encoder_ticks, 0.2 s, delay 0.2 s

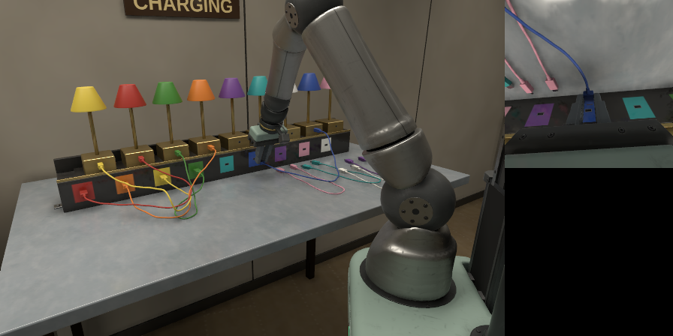R joints 12 28 -46 110 45 31 -40, 414 -418 62, 29 -30 -91, 72 70 0, 17. Torso joints 384. Base. Camera 177 584 377, 24 -92 -32, -97 -25 -3
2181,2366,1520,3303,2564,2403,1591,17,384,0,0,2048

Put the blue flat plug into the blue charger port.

2194,2377,1528,3290,2570,2406,1585,0,384,0,0,2048
